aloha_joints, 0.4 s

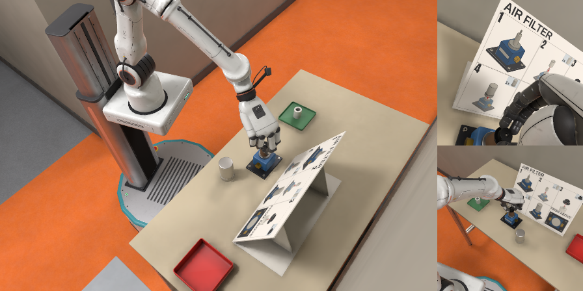R joints 3 8 122 -57 31 66, 604 -85 133, -1 0 -100, 80 -60 -1, 20, tips 21 45 177, 33 86 177, 9 88 179, -14 59 84, -31 58 76. Torso joints 546. Base. Camera 809 -790 1103, -29 53 -80, 92 38 -9
[0.048, 0.141, 2.132, -0.996, 0.547, 1.157, 0.15, 0.021, 0.045, 0.177, 0.033, 0.086, 0.177, 0.009, 0.088, 0.179, -0.014, 0.059, 0.084, -0.031, 0.058, 0.076, 0.546, 0.000, 0.000, 0.000]

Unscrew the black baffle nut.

[0.014, 0.167, 2.094, -1.047, 0.676, 1.267, 0.20, 0.021, 0.042, 0.177, 0.033, 0.088, 0.177, 0.009, 0.091, 0.178, -0.014, 0.059, 0.084, -0.030, 0.058, 0.077, 0.546, 0.000, 0.000, 0.000]
